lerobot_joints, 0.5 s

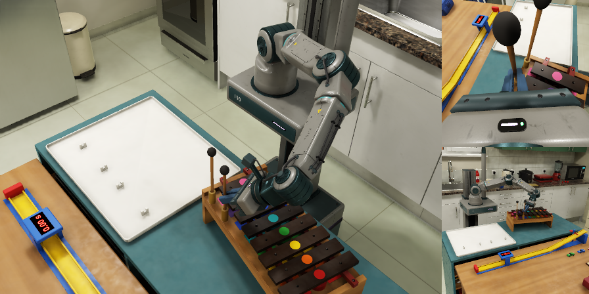R joints -71 69 -56 63 3 82 104, 565 316 216, 23 -74 -63, -95 -31 2, 6. Torso joints 550. Base. Camera 1129 944 1181, -48 -55 -68, -75 66 0
{"j1.pos": -71.5, "j2.pos": 68.6, "j3.pos": -56.5, "j4.pos": 63.2, "j5.pos": 3.0, "j6.pos": 81.6, "j7.pos": 103.6, "grip.pos": 6, "t1.pos": 550.4, "forward.pos": 0.0, "left.pos": 0.0, "turn_left.pos": 0.0}

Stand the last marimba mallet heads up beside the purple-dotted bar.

{"j1.pos": -71.3, "j2.pos": 69.0, "j3.pos": -56.2, "j4.pos": 63.1, "j5.pos": 3.2, "j6.pos": 81.3, "j7.pos": 103.7, "grip.pos": 0, "t1.pos": 550.4, "forward.pos": -0.1, "left.pos": 0.0, "turn_left.pos": 0.0}
